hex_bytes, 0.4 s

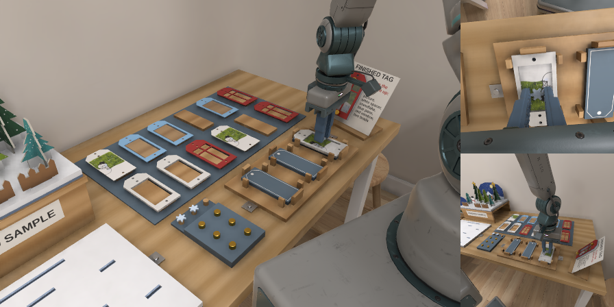R 210 455 717, 0 100 0, -65 0 -76, 17. Base. Camera 496, 0 58 82, 100 -1 0

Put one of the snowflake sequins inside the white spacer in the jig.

805803893800800800DD3800800800
